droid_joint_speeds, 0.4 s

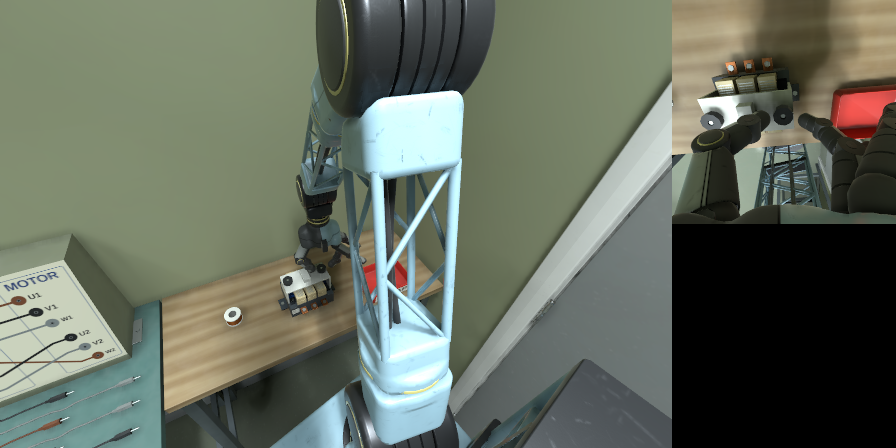R joints 20 13 2 131 -2 36 93, 498 -152 979, 0 -2 -100, -33 -94 2, 38, tips 0 -31 175, 30 125 157, 0 30 178, -30 121 160. Torso joints 488. Camera 8 153 1648, 61 -44 -66, -59 -81 0

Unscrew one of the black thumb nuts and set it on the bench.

[-0.27, 0.02, -0.30, -0.01, 0.14, 0.01, 1.50, 0.75, 0.000, 0.000, 0.000, 0.000, 0.000, 0.000, 0.000, 0.000, 0.000, 0.000, -0.003, 0.003, 0.000]
